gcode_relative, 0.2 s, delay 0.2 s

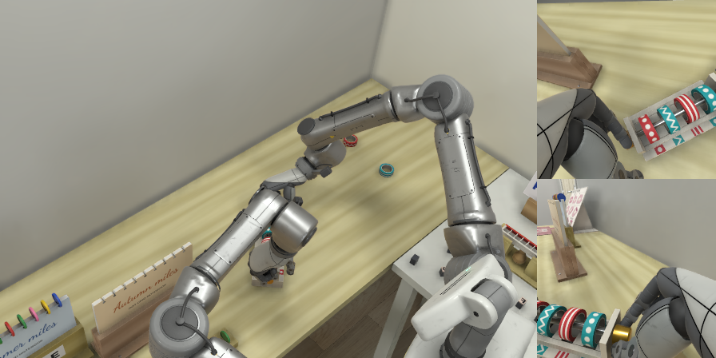R 596 -251 53, -22 54 -82, 87 49 9, 8, tips 16 33 134, 17 65 135, 7 49 68, -11 46 60. L 485 -114 80, -25 -36 -90, -76 -50 41, 18, tips 14 -25 134, 17 -70 135, 7 -48 77, -11 -44 71. Base. Camera 68 688 1321, 35 -60 -72, -82 -56 7

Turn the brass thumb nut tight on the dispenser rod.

T1 G91 G1 X0.2 Y-0.7 Z-0.4 A0.0 B0.0 C0.0 S0.0
T2 G91 G1 X-2.1 Y-2.4 Z14.3 A0.0 B0.0 C0.0 S22.6
T2 M100 (index) -1.1 -3.1 -0.4
